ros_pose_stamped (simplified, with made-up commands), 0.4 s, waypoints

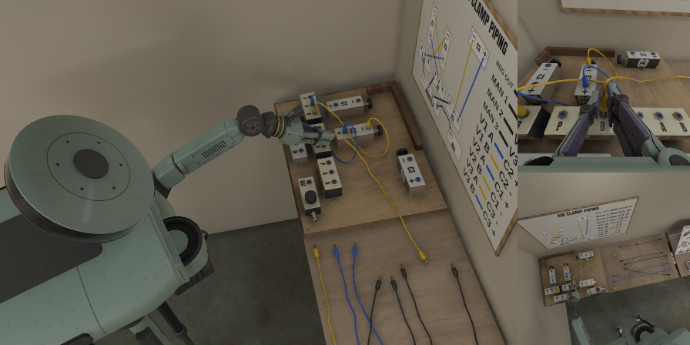R 760 248 110, 81 -30 -50, -33 -94 3, 11. Base. Camera 244 -646 1326, 18 58 -80, 89 -45 -12
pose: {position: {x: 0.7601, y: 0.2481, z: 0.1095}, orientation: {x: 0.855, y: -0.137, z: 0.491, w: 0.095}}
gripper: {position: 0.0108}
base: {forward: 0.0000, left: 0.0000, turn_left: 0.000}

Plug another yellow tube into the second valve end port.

pose: {position: {x: 0.7488, y: 0.2521, z: 0.0999}, orientation: {x: 0.859, y: -0.135, z: 0.484, w: 0.097}}
gripper: {position: 0.0000}
base: {forward: -0.0001, left: 0.0002, turn_left: 0.000}
